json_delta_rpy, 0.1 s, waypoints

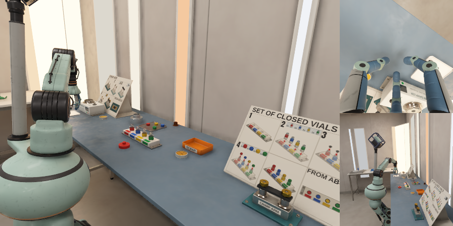R 332 578 98, 0 0 -100, 12 99 0, 37, tips 0 -26 146, 23 14 147, -23 13 147. Base. Camera -341 -869 491, 72 63 -28, 66 -75 2

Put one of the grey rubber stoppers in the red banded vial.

{"arm": {"position": {"x": 0.5, "y": -0.6, "z": -0.5}, "rotation": {"roll": -0.2, "pitch": 0.1, "yaw": -0.7}, "thumb": {"thumb_x": 0.0, "thumb_y": -0.4, "thumb_z": -0.8}, "index": {"index_x": 0.8, "index_y": -0.1, "index_z": -0.5}, "middle": {"middle_x": -0.2, "middle_y": 0.7, "middle_z": -0.5}}, "base": {"forward": 2.4, "left": 11.1, "turn_left": 0.0}}
